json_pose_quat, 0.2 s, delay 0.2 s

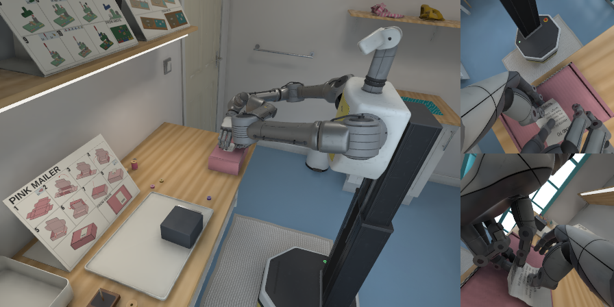R 587 -170 102, 1 33 -94, 3 94 33, 53, tips 13 18 134, 25 87 135, 7 87 135, -11 87 131. L 540 -202 105, 69 1 -72, 72 0 69, 0, tips 17 -41 133, 26 -58 136, 8 -58 136, -11 -47 60. Base. Camera 294 1006 851, 19 -81 -55, -96 -27 7
{"right": {"position": [0.587, -0.170, 0.102], "rotation": [0.003, 0.013, 0.985, 0.169], "gripper": 0.053, "thumb": [0.013, 0.018, 0.134], "index": [0.025, 0.087, 0.135], "middle": [0.007, 0.087, 0.135], "ring": [-0.011, 0.087, 0.131]}, "left": {"position": [0.540, -0.202, 0.105], "rotation": [0.262, 0.654, 0.658, 0.265], "gripper": 0.000, "thumb": [0.017, -0.041, 0.133], "index": [0.026, -0.058, 0.136], "middle": [0.008, -0.058, 0.136], "ring": [-0.011, -0.047, 0.060]}, "base": [0.000, 0.000, 0.000]}

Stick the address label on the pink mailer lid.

{"right": {"position": [0.587, -0.170, 0.096], "rotation": [0.004, 0.013, 0.985, 0.174], "gripper": 0.064, "thumb": [0.011, 0.007, 0.135]}, "left": {"position": [0.543, -0.202, 0.110], "gripper": 0.024, "thumb": [0.015, -0.029, 0.134], "index": [0.026, -0.073, 0.136], "middle": [0.008, -0.073, 0.135], "ring": [-0.011, -0.044, 0.066]}}
